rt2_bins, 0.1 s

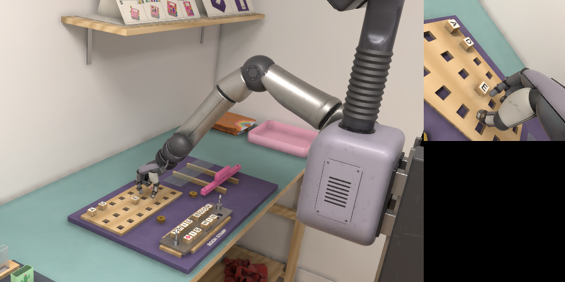R 611 -129 69, -2 -1 -100, 100 -1 -2, 16, tips 12 19 104, 13 60 105, 5 36 62, -8 34 55. Base. Camera -90 898 726, 41 -84 -36, -87 -48 11

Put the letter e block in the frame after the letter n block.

0 130 130 128 128 128 128 203 128 128 128 128 128 128 128 128 128 128 128 128 128 128 128
